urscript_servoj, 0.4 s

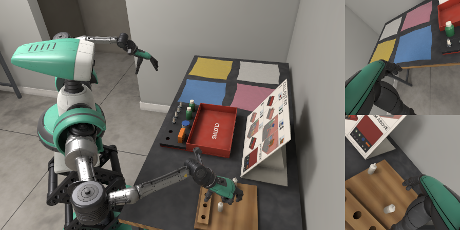R joints 81 94 -76 104 71 -54 33, 489 -500 89, 0 0 -100, 96 -28 0, 96, tips 15 -12 123, 23 106 124, 7 102 125, -10 40 66, -22 39 59. L joints 53 108 -34 130 88 -59 33, 420 357 190, 0 0 -100, -100 1 0, 96, tips 15 12 123, 21 -106 124, 4 -106 125, -13 -107 122, -28 -104 102. Torso joints 234. Base. Camera 174 -1024 975, 21 75 -63, 95 -31 -5
servoj([1.4103, 1.6461, -1.3340, 1.8211, 1.2473, -0.9431, 0.5752]) # right
rq_move(0) # right
set_thumb([0.015, -0.012, 0.123]) # right
set_index([0.023, 0.106, 0.124]) # right
set_middle([0.007, 0.102, 0.125]) # right
set_ring([-0.010, 0.040, 0.066]) # right
set_little([-0.022, 0.039, 0.059]) # right
servoj([0.9239, 1.8824, -0.5997, 2.2638, 1.5442, -1.0308, 0.5763]) # left
rq_move(0) # left
set_thumb([0.015, 0.012, 0.123]) # left
set_index([0.021, -0.106, 0.124]) # left
set_middle([0.004, -0.106, 0.125]) # left
set_ring([-0.013, -0.107, 0.122]) # left
set_little([-0.028, -0.104, 0.102]) # left
set_torso([0.234])
set_base([0.000, 0.000, 0.0000])

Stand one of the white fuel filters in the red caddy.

rq_move(12) # right
set_thumb([0.015, -0.003, 0.124]) # right
set_index([0.024, 0.097, 0.125]) # right
set_middle([0.006, 0.101, 0.125]) # right
set_base([0.000, 0.000, 0.0004])
